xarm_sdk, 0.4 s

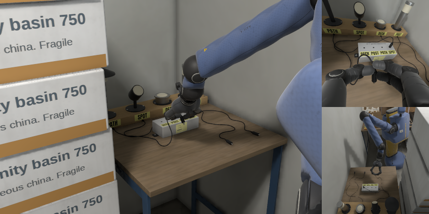R 597 -889 130, 39 -64 -67, -76 -63 17, 0, tips 0 -14 158, 15 3 159, -15 13 160. Base. Camera 160 318 671, 37 -85 -37, -92 -39 -2
arm.set_servo_cartesian([597.1, -888.7, 129.9, 166.0, -46.7, -39.8])
arm.set_gripper_position(0)
arm.move_thumb(0.0, -13.8, 158.3)
arm.move_index(15.2, 2.6, 159.3)
arm.move_middle(-15.2, 12.8, 160.3)
base.move(0.0, 0.0, 0.0)

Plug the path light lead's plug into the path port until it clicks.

arm.set_servo_cartesian([618.4, -945.7, 142.8, 158.4, -64.2, -36.9])
arm.move_thumb(0.0, -3.4, 151.9)
arm.move_index(15.2, -4.7, 154.9)
arm.move_middle(-15.2, 2.7, 155.1)
